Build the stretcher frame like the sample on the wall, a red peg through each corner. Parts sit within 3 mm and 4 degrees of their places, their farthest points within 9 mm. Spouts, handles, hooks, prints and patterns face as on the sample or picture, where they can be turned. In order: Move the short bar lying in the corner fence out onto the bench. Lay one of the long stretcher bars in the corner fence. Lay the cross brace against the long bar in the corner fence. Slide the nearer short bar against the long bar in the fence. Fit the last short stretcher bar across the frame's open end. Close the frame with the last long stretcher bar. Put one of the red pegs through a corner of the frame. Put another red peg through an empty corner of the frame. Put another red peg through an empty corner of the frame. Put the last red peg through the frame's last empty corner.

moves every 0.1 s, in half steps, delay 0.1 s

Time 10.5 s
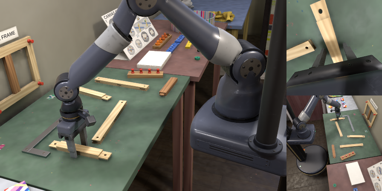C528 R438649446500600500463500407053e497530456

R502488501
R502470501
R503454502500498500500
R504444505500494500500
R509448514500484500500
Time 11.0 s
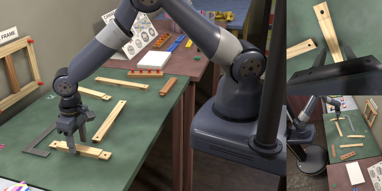C528 R438643446500600500463500407053e499527456

R517468530500466500500
R527486545500450500500
R530494554500442500500
R532496558500436500500
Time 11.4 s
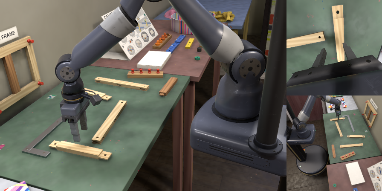C528 R441636452500600500486500401053e504521460

R532498558502434501500
R533498559502434501500
R533500559500432500500
R533500559500432500500
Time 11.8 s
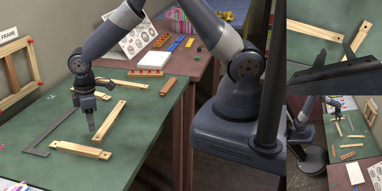C528 R448635465499600500534500406053e508518466

R532500558500434500500
R534500558500434500500
R533500557502436501500
R528498550502444501500
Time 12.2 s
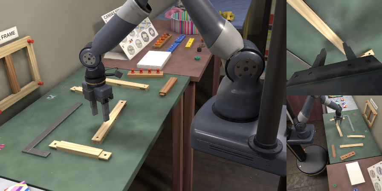C528 R454636478500600499576500435053e511515473

R525500541501454498500
R517500530500464500500
R513500520502476501500
R509498512502488501500
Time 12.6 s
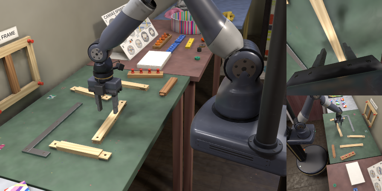C528 R459636487500600499594500466053e514514477

R504498505
hold
hold
hold
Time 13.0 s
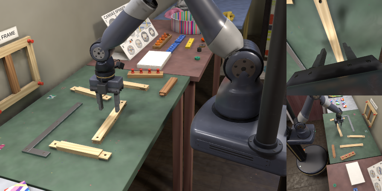C528 R460636489499600500596501471053e514513478

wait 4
R503514500500498500500
R503528500
R503538500
R502538501
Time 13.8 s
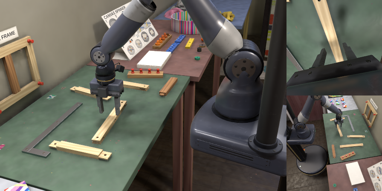C528 R460640488499600500596501472053e512515478

R502532501
R502522501500500500500
hold
R503502500
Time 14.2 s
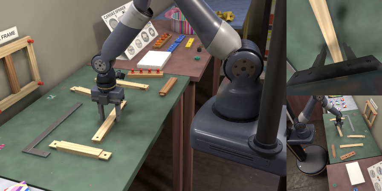C528 R460647489500600500596500472053e508519479

hold
hold
R502498501500500500460
R502498501500500500460
R502498501500500500460
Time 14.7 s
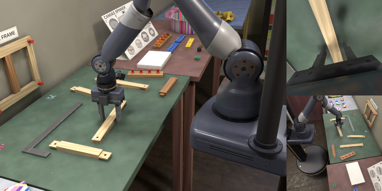C528 R460647488500600500596500472053e508519479

R503498500500500500460
R503498500500500500465
hold
R502496501
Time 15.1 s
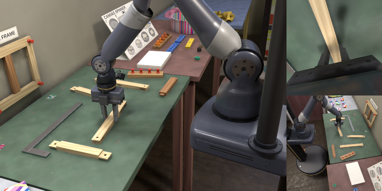C528 R460647488500600500596500472031e508519479

R502480501
R500462500
R497450500
R486448499
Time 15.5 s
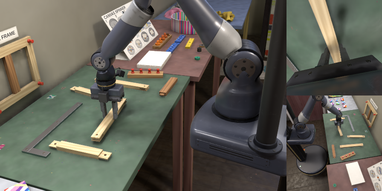C528 R460643488500600500596500472031e510517479

R452460494500504500500
R418480489500506500500
R395494487500506500500
R390498488500506500500
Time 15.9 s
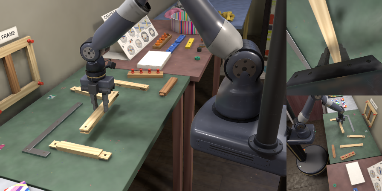C528 R449635487500600500595500470031e509517477

R395500487499506502500
R408502489499506502500
R427506491
R448510494500504503500
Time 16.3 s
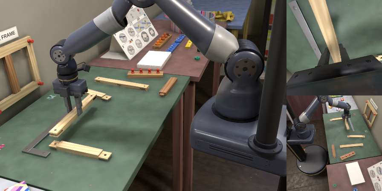C528 R426635484501600500594499465031e497531476

R461514496
R472520497
R484528498
R496532499
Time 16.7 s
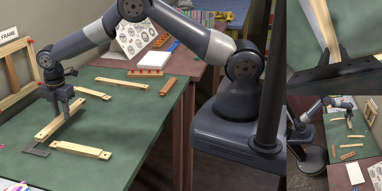C528 R417639482500600500593500464031e491540475

R502530501
R502522501
R503512500
R503502500
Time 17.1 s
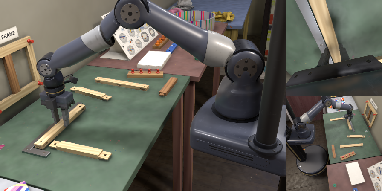C528 R416646482500600500593500464031e488544475

hold
hold
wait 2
R498500503
R492502504
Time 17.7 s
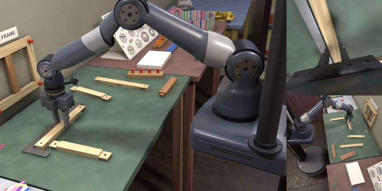C528 R416646482500600500593500464031e488544475

R491502506
R494500505
R498500503500500500500
hold
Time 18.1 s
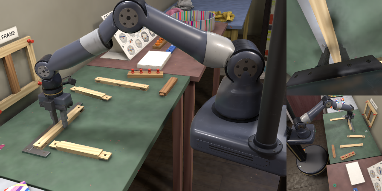C528 R414647483500600500593500463031e487547476

hold
R502498501500500500500
hold
hold
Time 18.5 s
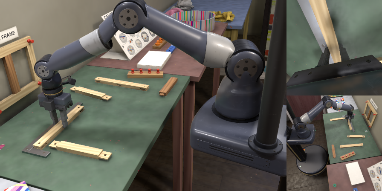C528 R414647483501600500593499463031e487547476

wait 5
R502498501500500500522
hold
hold
hold
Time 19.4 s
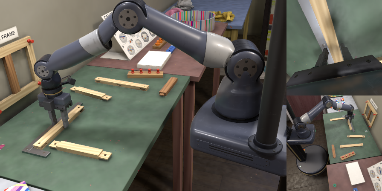C528 R414647483501600500593499463045e487547476

hold
R503486500
R502468501500500503500
R505454506
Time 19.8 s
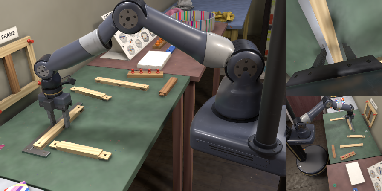C528 R414646483501600500593499463053e487547476

R516448512
R543458526
R574476545500502500500
R595490560
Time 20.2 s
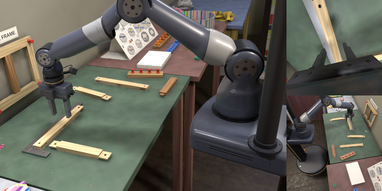C528 R418636486500600500593500464053e492538477

R606496566
R610498566
R613498569500502500500
R609500568
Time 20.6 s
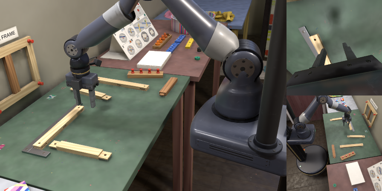C528 R440635500500600500593500463053e504524484

R610500566501502498500
R612500568
R612498568
R609500568500502500500
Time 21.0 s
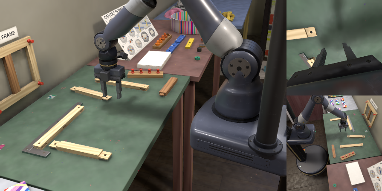C528 R463636515499600500592501461053e516516491

R607500567
R609500568
R610500566501502498500
R610500566
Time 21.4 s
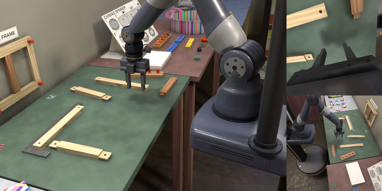C528 R486636531499600500592501461053e528511499

R604500564
R592500558
R579500548501502498500
R557500534
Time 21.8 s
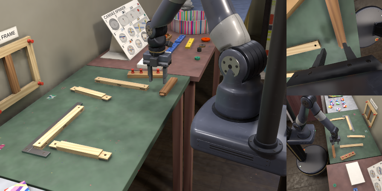C528 R509636545499600500592501460053e539509506

R536500522
R519500511
R506498505
hold
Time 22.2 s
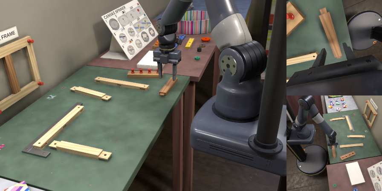C528 R517636550500600500591500459053e543509509

hold
hold
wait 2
R498500499
hold
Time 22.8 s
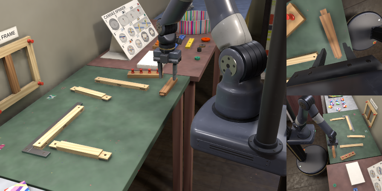C528 R517636551500600500591500459053e543509509

hold
R501502498
R503516500
R503532500
R500542500
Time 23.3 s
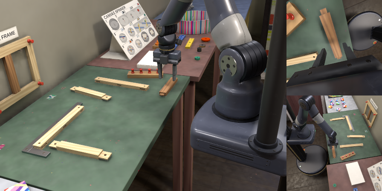C528 R517638551500600500591500459053e543510510

R500544500499500502500
R500538500
R501526498
R501514498
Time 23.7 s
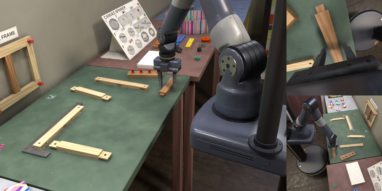C528 R517647551499600499591500459053e539515516

hold
hold
hold
R501498498500500500460
R501498498500500500460
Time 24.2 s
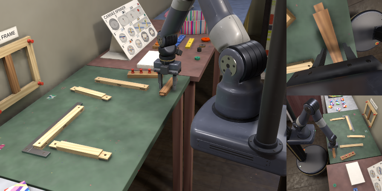C528 R517649551499600500591500459053e539516517

R500498500500500500460
R500500500500500500460
hold
hold
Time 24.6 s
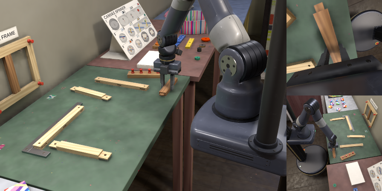C528 R517649551499600499591500459031e539516517

R501490498
R501472498
R501454498
R500442497500502500500
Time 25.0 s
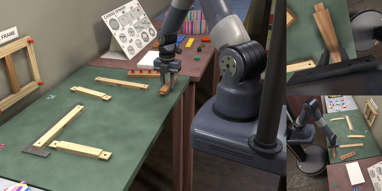C528 R517646550499600499591500459030e540514515

R481446481500510500500
R452466457500524500500
R430482436500538500500
R415492423500546500500
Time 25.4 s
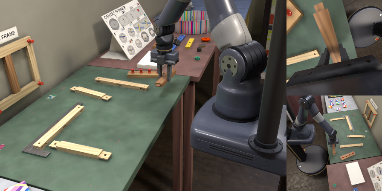C528 R512636546500600500587500451030e541508507

R410498416500548500500
R410500416499548502500
R410500413499550502500
R410500413499550502500
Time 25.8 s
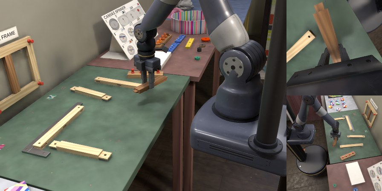C528 R494635528500600501565501424030e532508497

R409500415499550502500
R411498419499550502500
R411500419499550502500
R410500416497550500500
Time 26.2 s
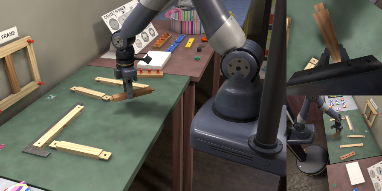C528 R474635509500600501532501405030e522510488

R409500415499550502500
R409498415499550502500
R417500421499546502500
R428504432499540502500
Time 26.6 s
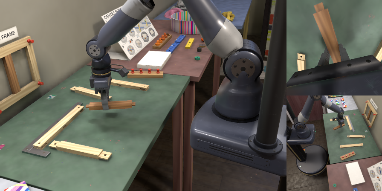C528 R454635490500600501495501400030e512515478

R442508447500534500500
R455514460500526500500
R470518473499518502500
R480524480499512502500
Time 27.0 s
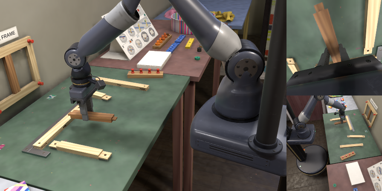C528 R441637477501600501469501405030e503522472

R488530486499508502500
R495534494
R500532500
R503530502500500500500
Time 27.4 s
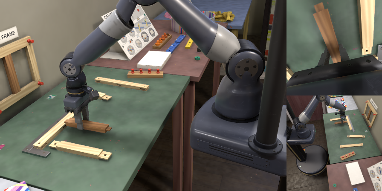C528 R437643474500600500463500407030e499527471

R503518502
hold
R503500500
R503498500
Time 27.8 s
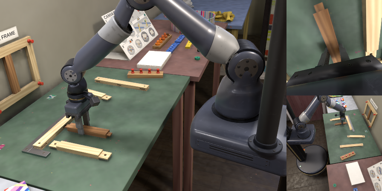C528 R437648474500600500463501407030e497530471

hold
hold
hold
R503496502
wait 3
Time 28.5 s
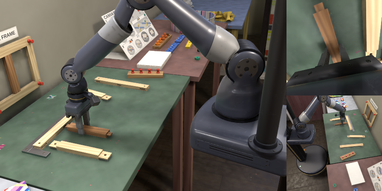C528 R437648474500600500463501407030e497530471

R498502503
R492504504
R487504508
R484500508500500503500
